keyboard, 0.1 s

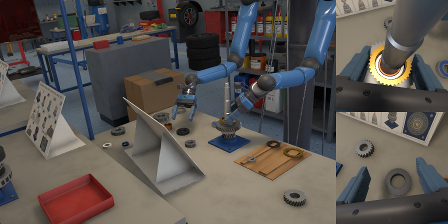R 6 606 1422, -32 64 -70, -91 0 42, 83. L 210 561 1274, -76 65 7, 9 0 100, 74. Base. Camera 695, -4 37 93, 99 11 0

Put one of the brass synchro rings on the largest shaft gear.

L> f2 x11
